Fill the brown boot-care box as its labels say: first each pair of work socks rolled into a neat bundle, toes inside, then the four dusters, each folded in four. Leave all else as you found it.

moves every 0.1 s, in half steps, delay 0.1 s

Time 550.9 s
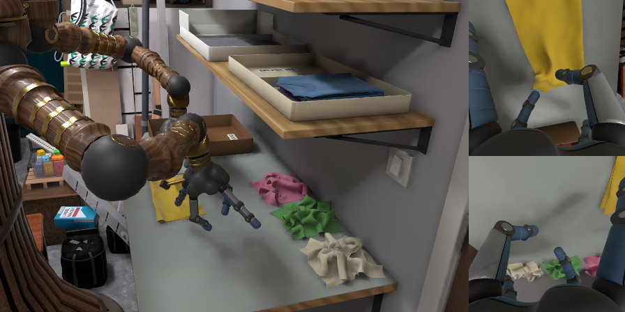C524 R493665516526596506560479577055t500463679i646500657m500537679r355500659e452577414 L455668608500599488429491430054t500537679i646500657m500463679r354500658e397583702

R528496476507512483500e475508478 L498498490505514495500
R516498486503508490500e488504488 L499498494
R503498496501502496500
L498500502498500500500
R498498502
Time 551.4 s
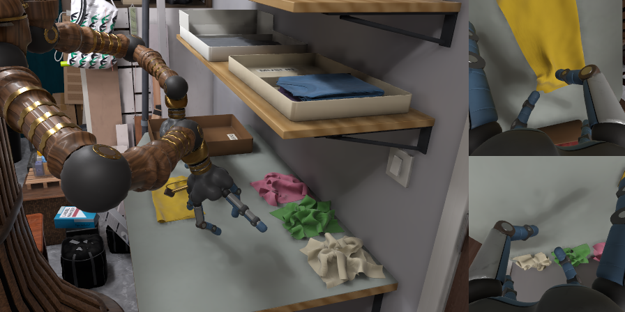C524 R499664512536593508562469572055t500463679i646500657m500537679r355500659e445579408 L456668606502599490423495436054t500537679i646500657m500463679r354500658e400582701

hold
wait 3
R498500502
hold
hold
hold
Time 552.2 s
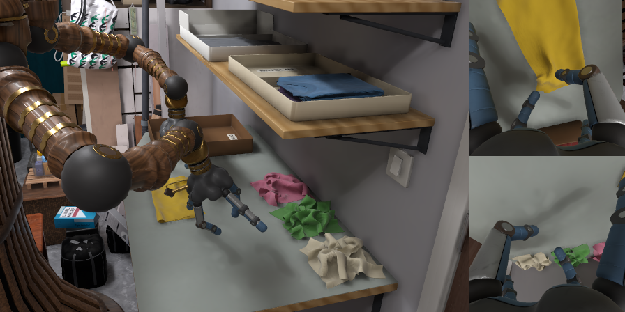C524 R499664512537593508562470572055t500463679i646500657m500537679r355500659e445579408 L456668606502599489423495436054t500537679i646500657m500463679r354500658e399582701

hold
L498498498500504498500
L499498496502508498500
L499500494502512498500e509504495
L499500492500516498500e505514493
L498500490500522498500e507514491
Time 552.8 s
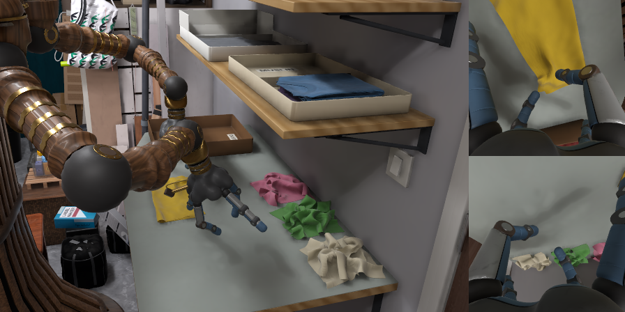C524 R499664512537593508562470572055t500463679i646500657m500537679r355500659e445579408 L456668605502599490419496442054t500537679i646500657m500463679r354500658e400582701

L498500488502526498500e510516489
L498500486503530496500e512520486
L498500484503536496500e512522486
L499502482503540496500e513524484
L499502480503542496500e513526482
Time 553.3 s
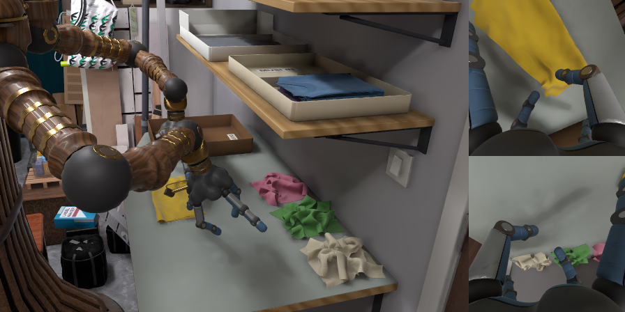C524 R499664512537593508562470572055t500463679i646500657m500537679r355500659e445579408 L456668601502600491405499469054t500537679i646500657m500463679r354500658e402587698

L497502479505544497500e513528482
L497500479505546497500e515528478
L497500477503548496500e513528478
L497502477503548496500e511530477
L495502477505550497500e514530476
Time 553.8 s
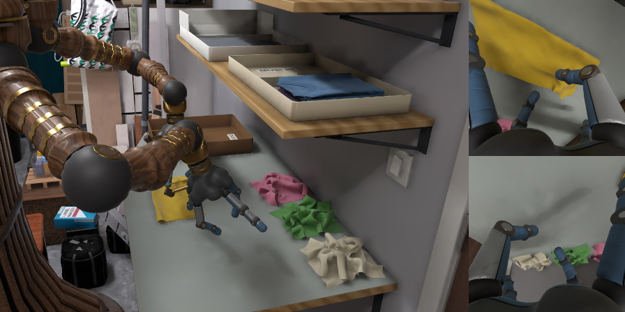C524 R499664512537593508562470572055t500463679i646500657m500537679r355500659e445579408 L456669595502600493401503514054t500537679i646500657m500463679r354500658e406594693

L495500477504550499500e514530476
L495500477502550498500e512530475
L495502479503550496500e510528475
L495502481504548499500e510528475
L493500481504546499500e510528475
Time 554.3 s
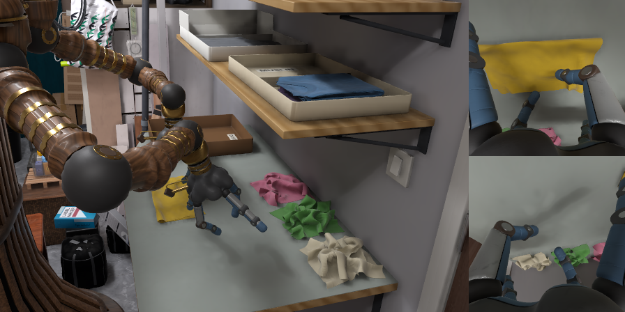C524 R499664512537593508562470572055t500463679i646500657m500537679r355500659e445579408 L455669589501600496419503559054t500537679i646500657m500463679r354500658e409602686

L493500481502544498500e508526477
L494500483502542498500e505524479
L494500485502538498500e505522479
L494502487502534500500e505520479
L494500487502530500500e505518481
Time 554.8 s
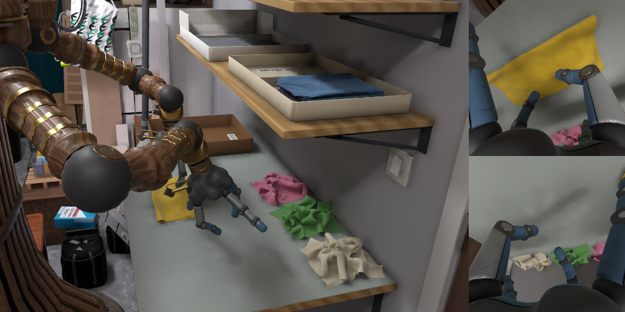C524 R499664512537593508562470572055t500463679i646500657m500537679r355500659e445579408 L454670584500600498450502587054t500537679i646500657m500463679r354500658e410609680

L494500489502526500500e505516482
L495500491502524500500e504514486
L495500493502520500500e503510490
L494500497500514498500
L496498497500508498500e501506496
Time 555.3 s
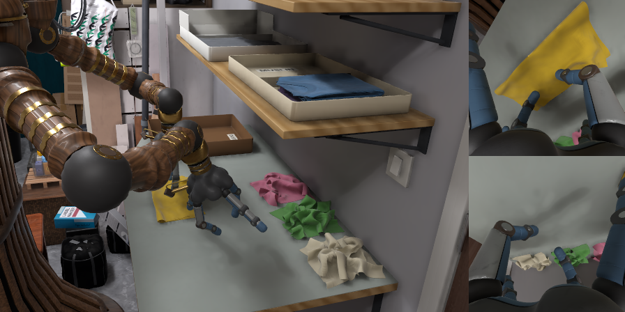C524 R499664512536593508562470572055t500463679i646500657m500537679r355500659e445579408 L453670581500600500472500596054t500537679i646500657m500463679r354500658e411613676

hold
hold
L498500502500500500500
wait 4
L497498504
hold
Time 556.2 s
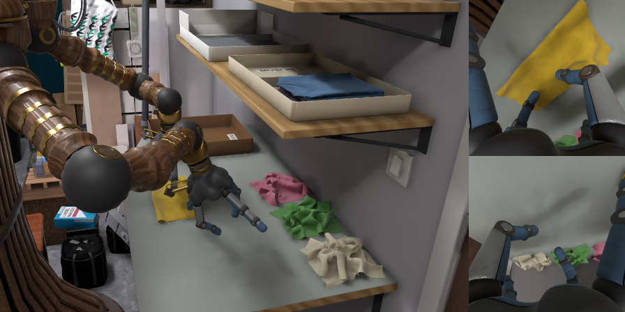C524 R499664512537593508562469572055t500463679i646500657m500537679r355500659e445579408 L452670581500600500474500597054t500537679i646500657m500463679r354500658e411614676

hold
hold
L498510502
L497520504
L499526504
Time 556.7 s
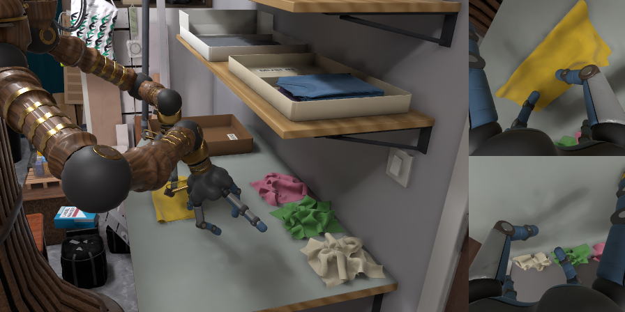C524 R499664512537593508562469572055t500463679i646500657m500537679r355500659e445579408 L452672582500600500474500597054t500537679i646500657m500463679r354500658e411614676

L500526502
L498528502
L498530502
L498526502
L496520501
